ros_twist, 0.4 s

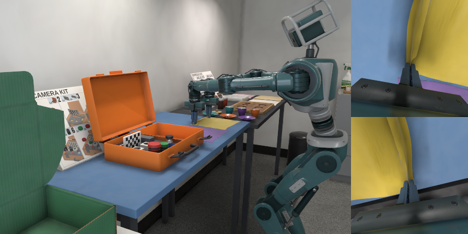R 595 -133 14, 1 -1 -100, 100 -4 1, 2. L 603 71 14, 1 0 -100, -100 4 -1, 3. Base. Camera -104 1651 417, 45 -87 -21, -88 -47 1

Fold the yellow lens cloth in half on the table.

right_twist: {linear: {x: -0.007, y: 0.001, z: 0.035}, angular: {x: 0.00, y: -0.05, z: 0.00}}
right_gripper: {position: 0.003}
left_twist: {linear: {x: -0.004, y: -0.001, z: 0.036}, angular: {x: 0.01, y: -0.04, z: 0.00}}
left_gripper: {position: 0.003}
cmd_vel: {linear: {x: 0.000, y: 0.000}, angular: {z: 0.000}}
